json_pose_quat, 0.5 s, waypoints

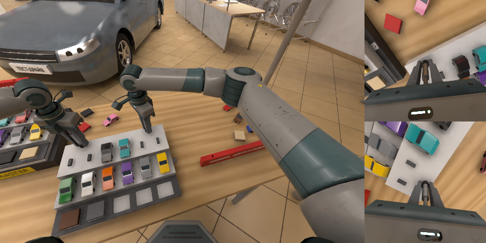R 550 164 83, 0 0 -100, 77 64 0, 25. L 469 432 83, 0 0 -100, -3 -100 0, 25. Base. Head 0 48. Camera 135 2 595, 67 0 -75, 0 -100 0
{"right": {"position": [0.550, 0.164, 0.083], "rotation": [0.001, -0.426, -0.905, -0.001], "gripper": 0.025}, "left": {"position": [0.469, 0.432, 0.083], "rotation": [0.002, 1.000, -0.013, 0.001], "gripper": 0.025}, "base": [0.000, 0.000, 0.000], "head": [0.001, 0.837]}

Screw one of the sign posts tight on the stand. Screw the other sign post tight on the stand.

{"right": {"position": [0.549, 0.165, 0.083], "rotation": [0.000, -0.878, -0.479, -0.001], "gripper": 0.000}, "left": {"position": [0.466, 0.434, 0.083], "rotation": [0.001, 0.800, -0.600, 0.002], "gripper": 0.000}, "head": [-0.002, 0.837]}
